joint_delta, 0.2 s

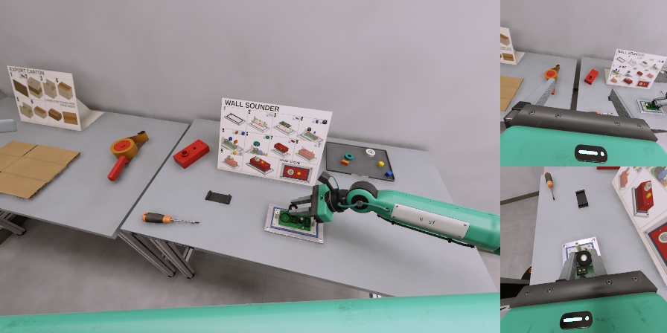R joints 42 65 -74 119 -95 29 -33, 467 -164 87, 24 73 -64, 95 -31 -1, 28. L joints 11 55 45 133 -98 95 7, 442 456 474, 83 -25 -50, -30 -95 -2, 110. Torso joints 745. Base. Head -2 49. Camera 132 -2 684, 66 -3 -75, -4 -100 0

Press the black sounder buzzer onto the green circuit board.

R492468490489485506487472 L500500501501500500500500 B500500500 E500500
